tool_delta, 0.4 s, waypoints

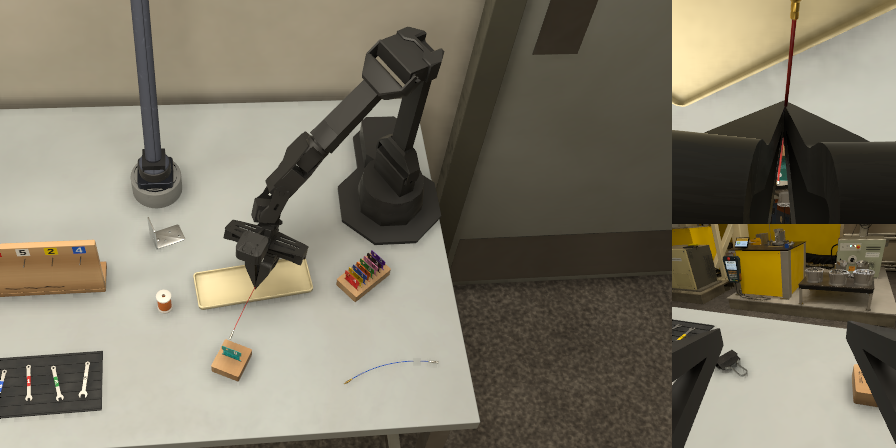R -806 1432 855, 44 10 -89, -90 -1 -44, 66. L -35 1507 925, -16 88 -44, 94 0 -35, 0. Camera 1571, 6 81 58, 100 -7 0

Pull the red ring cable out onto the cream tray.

R500500500500500500500 L501501500500500500500
